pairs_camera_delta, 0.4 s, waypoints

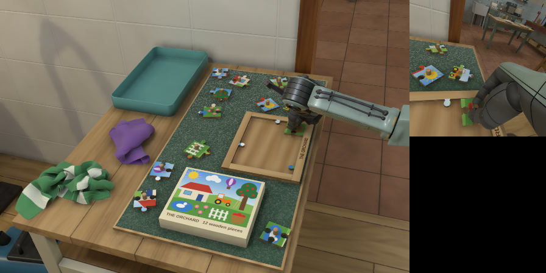R 279 -39 1320, -14 59 79, 75 -46 48, 1, tips 20 41 148, 22 69 150, 8 54 75, -14 51 67. Camera 1674, -6 -78 -62

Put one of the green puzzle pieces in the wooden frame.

position x=-1 y=-12 z=-8 grip=+4 thumb thumb_x=+0 thumb_y=-4 thumb_z=+0 index index_x=-1 index_y=+3 index_z=+0 middle middle_x=+0 middle_y=+0 middle_z=+0 ring ring_x=+0 ring_y=+0 ring_z=+0
